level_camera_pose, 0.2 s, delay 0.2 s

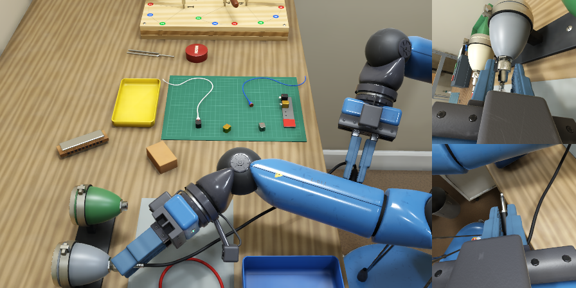R 237 626 568, -27 64 -71, -93 0 36, 11. L -131 636 398, -77 28 -58, 0 90 44, 27. Base. Camera 709, 0 70 72, 100 0 0
R559657392473564429407500536011 L467659350423528442500590544027 B500500500

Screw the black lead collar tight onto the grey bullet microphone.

R559656392472564429407500536000 L467659350424562480501532595027
